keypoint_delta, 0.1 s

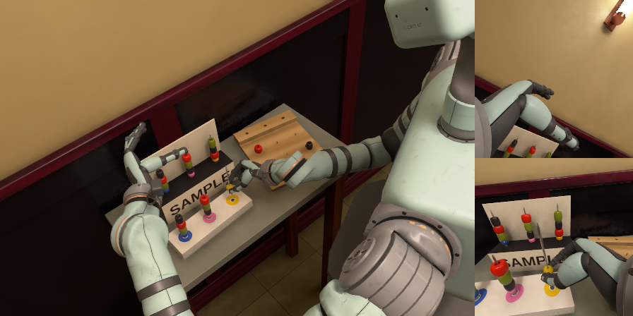R -120 873 731, -73 65 -21, -27 0 96, 7, tips 13 24 104, 13 50 105, 6 38 53. L -210 560 595, 54 4 84, 82 19 -54, 81, tips 13 10 103, 18 -89 104, 3 -89 105. Camera 962, -9 72 69, 99 12 0

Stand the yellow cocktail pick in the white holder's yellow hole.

R500506500499501506502501493t501515496i502486495m500499501 L499500500
